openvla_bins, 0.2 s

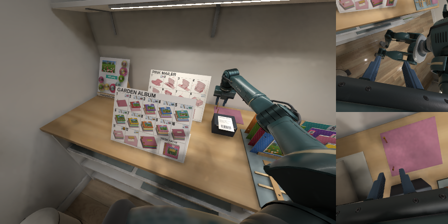R 343 -57 735, 10 63 77, 93 22 -30, 34. L -423 36 225, 64 67 39, 45 9 -89, 50. Base. Camera 512, 0 -80 -61

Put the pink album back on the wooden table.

129 142 138 128 123 124 78 128 128 128 128 128 128 116 128 128 128
